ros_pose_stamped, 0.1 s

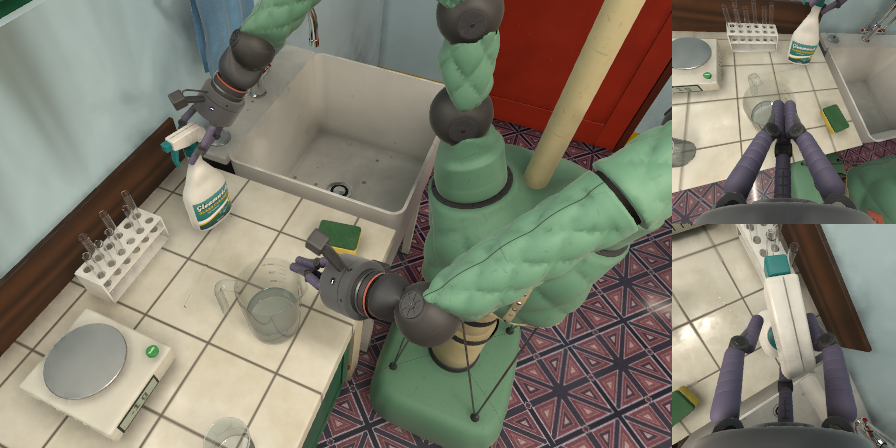R 243 -663 215, 45 -43 -78, 2 -87 49, 53. L 427 -326 251, -26 -84 -47, -84 -5 55, 2. Camera 776 -122 865, -57 -24 -78, -40 92 1
right_pose: {position: {x: 0.2431, y: -0.6628, z: 0.2153}, orientation: {x: 0.942, y: 0.069, z: 0.220, w: 0.244}}
right_gripper: {position: 0.0534}
left_pose: {position: {x: 0.4272, y: -0.3259, z: 0.2512}, orientation: {x: 0.708, y: -0.486, z: 0.151, w: 0.490}}
left_gripper: {position: 0.0019}

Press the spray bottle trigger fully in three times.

right_pose: {position: {x: 0.2428, y: -0.6634, z: 0.2146}, orientation: {x: 0.942, y: 0.069, z: 0.220, w: 0.244}}
right_gripper: {position: 0.0235}
left_pose: {position: {x: 0.4273, y: -0.3264, z: 0.2510}, orientation: {x: 0.708, y: -0.486, z: 0.150, w: 0.490}}
left_gripper: {position: 0.0000}
